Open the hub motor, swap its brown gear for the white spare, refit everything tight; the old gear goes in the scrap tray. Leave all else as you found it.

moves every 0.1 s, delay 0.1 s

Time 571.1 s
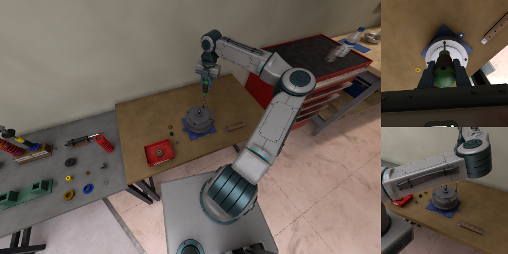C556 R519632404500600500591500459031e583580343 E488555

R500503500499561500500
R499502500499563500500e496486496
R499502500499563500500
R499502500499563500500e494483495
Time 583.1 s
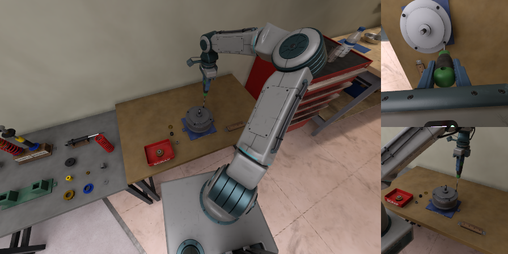C556 R519632403501600500482500598031e564548333 E488555

R500502501500559500500e482488496
R500502501500538500500
R500502501500515500500
R500502500
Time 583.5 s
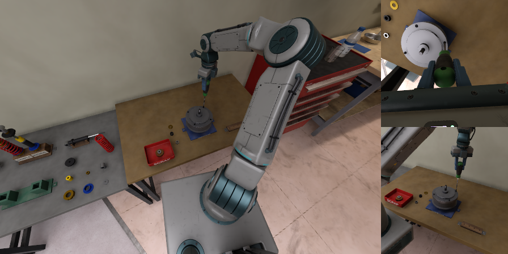C556 R519632403500600500555500583031e557543331 E488555

hold
R500501500500496500500
R500497501500477500500
R500492501500455500500e514507501
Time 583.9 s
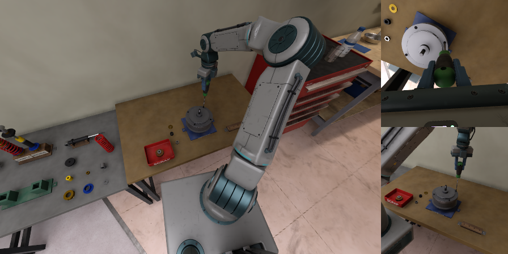C556 R519632403500600500556500583031e557543331 E488555

R500492500501443500500e519511503
R501497500501442501500e520514504
R500501500500442501500
R500501500500442500500e517516506
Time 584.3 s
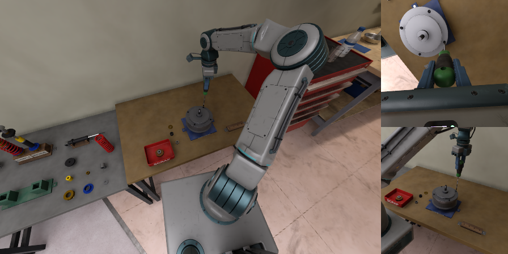C556 R519630403500600500488500599031e564547332 E488555

R499500500501441500500
R500500500501441500500e517518506
R500500500500442500500
R500500500500442500500e515520507
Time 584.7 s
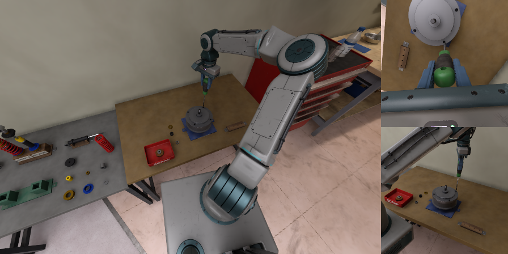C556 R519630403500600501418500557031e570553334 E488555

R500500500500442500500
R501500500501441500500e513519506
R500500500501441500500
R499500500500442500500e510520507
